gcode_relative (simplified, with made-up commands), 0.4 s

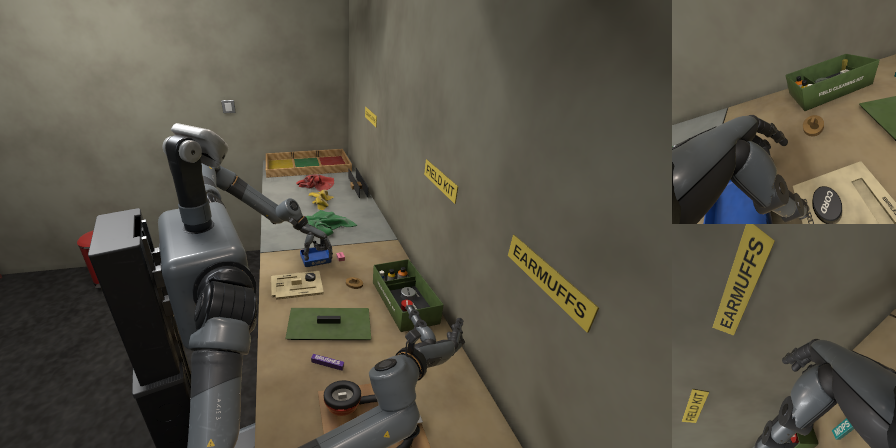R 497 -319 1106, 51 86 4, 81 -46 -36, 96, tips 17 -13 122, 29 106 123, 6 107 125, -18 107 121. L 477 347 885, -11 -35 -93, -98 18 5, 53, tips 17 1 124, 28 -93 125, 6 -44 75, -13 -40 66. Base. Camera 28 -810 1709, 36 80 -48, 91 -42 -1

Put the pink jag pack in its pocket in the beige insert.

T2 G91 G1 X20.6 Y9.6 Z2.1 A6.5 B-2.4 C-13.7 S52.8
